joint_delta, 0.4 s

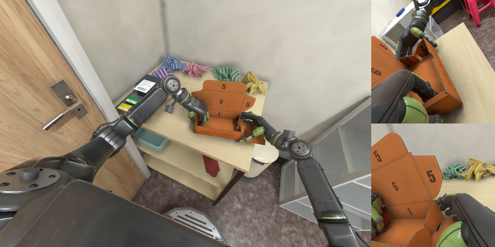R joints 23 27 -26 87 89 -40 4, 535 -67 834, -3 87 -49, 97 15 21, 96, tips 15 -19 119, 21 113 120, 4 111 122, -12 107 121, -24 94 107. L joints 40 27 -32 87 75 -82 -49, 500 113 822, 3 -8 -100, -17 98 -9, 10, tips 14 -30 125, 23 -53 124, 6 -57 124, -10 -43 55, -22 -42 52. Torso joints 372. Base. Camera 90 25 1335, 59 22 -78, 35 -94 0

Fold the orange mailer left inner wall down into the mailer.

R500499500499500500502500t502501500i501497501m500500500r500500500l497498501 L502500502492509492505490t502488497i500500500m500500499r500501502l500500500
